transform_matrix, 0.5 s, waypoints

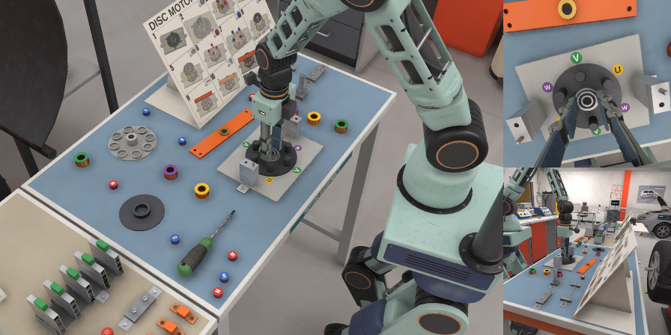R 407 -86 41, 0 0 -100, -22 -97 0, 33. Base. Camera 122 829 1039, 23 -63 -75, -94 -35 1
matrix: 0.974 -0.224 -0.003 0.407 -0.224 -0.974 0.000 -0.086 -0.003 0.000 -1.000 0.041; gripper: 0.033
base: 0.000 0.000 0.000

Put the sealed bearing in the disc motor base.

matrix: 0.975 -0.224 -0.002 0.407 -0.224 -0.975 0.000 -0.086 -0.003 0.000 -1.000 0.040; gripper: 0.045
